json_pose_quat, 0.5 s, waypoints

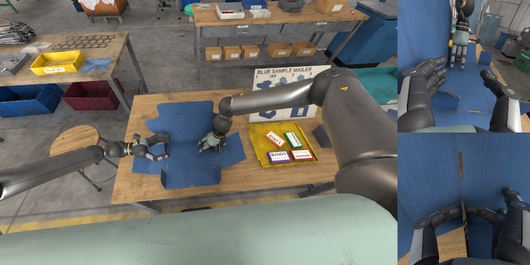R 476 -119 791, 0 10 -99, 0 99 10, 0, tips 0 -12 128, 23 77 145, 0 7 130, -23 77 145. L 457 110 887, 0 -100 -10, -100 0 7, 65, tips 0 43 145, 23 -41 147, 0 -41 147, -23 -43 147. Base. Head -6 56. Camera 123 -6 1486, 56 -6 -83, -10 -99 0
{"right": {"position": [0.476, -0.119, 0.791], "rotation": [0.002, -0.001, 0.999, 0.051], "gripper": 0.000, "thumb": [0.000, -0.012, 0.128], "index": [0.023, 0.077, 0.145], "middle": [0.000, 0.007, 0.130], "ring": [-0.023, 0.077, 0.145]}, "left": {"position": [0.457, 0.110, 0.887], "rotation": [0.494, 0.542, -0.505, 0.456], "gripper": 0.065, "thumb": [0.000, 0.043, 0.145], "index": [0.023, -0.041, 0.147], "middle": [0.000, -0.041, 0.147], "ring": [-0.023, -0.043, 0.147]}, "base": [0.000, 0.000, 0.000], "head": [-0.105, 0.976]}

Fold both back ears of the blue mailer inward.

{"right": {"position": [0.476, -0.119, 0.790], "rotation": [0.001, 0.000, 0.999, 0.052], "gripper": 0.032, "thumb": [0.000, -0.030, 0.130], "index": [0.023, 0.094, 0.136], "middle": [0.000, 0.022, 0.131], "ring": [-0.023, 0.094, 0.136]}, "left": {"position": [0.457, 0.111, 0.882], "rotation": [0.499, 0.547, -0.499, 0.450], "gripper": 0.066, "ring": [-0.023, -0.040, 0.146]}, "head": [-0.103, 0.976]}
